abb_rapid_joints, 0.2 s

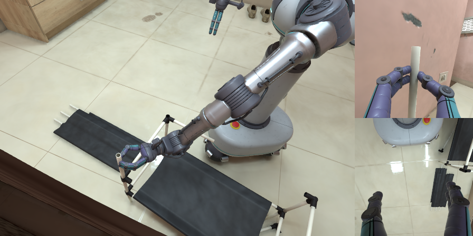R joints 134 -4 49 104 -43 -49 -18, 275 14 645, 0 0 -100, 0 100 0, 83, tips 0 -50 96, 8 49 97, -8 49 97. L joints 45 45 60 32 -22 72 82, 357 550 520, 62 75 23, 76 -65 5, 6, tips 0 9 96, 8 -8 97, -8 -8 96. Torso joints 13. Camera 187 702 1001, 15 -57 -81, -93 -36 8
T_ROB_R: MoveAbsJ [134.2,-3.7,48.9,104.1,-42.9,-48.7,-18.3], vmax, fine, tool0;
T_ROB_R: g_MoveTo 83.2;
T_ROB_R: Set_thumb [0.0,-49.8,96.1];
T_ROB_R: Set_index [7.6,49.0,96.9];
T_ROB_R: Set_middle [-7.6,49.0,96.9];
T_ROB_L: MoveAbsJ [45.1,45.1,60.1,31.9,-22.2,72.3,82.2], vmax, fine, tool0;
T_ROB_L: g_MoveTo 5.7;
T_ROB_L: Set_thumb [0.0,9.0,95.6];
T_ROB_L: Set_index [7.6,-8.0,96.8];
T_ROB_L: Set_middle [-7.6,-7.9,96.2];
Set_torso [13.0];

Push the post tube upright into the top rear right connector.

T_ROB_R: MoveAbsJ [134.0,-3.8,48.9,103.7,-42.8,-48.9,-18.4], vmax, fine, tool0;
T_ROB_L: MoveAbsJ [43.5,43.4,60.1,28.7,-21.9,70.2,83.6], vmax, fine, tool0;
T_ROB_L: g_MoveTo 0.0;
T_ROB_L: Set_thumb [0.0,-17.3,76.0];
T_ROB_L: Set_index [7.6,15.1,82.8];
T_ROB_L: Set_middle [-7.6,14.1,82.3];
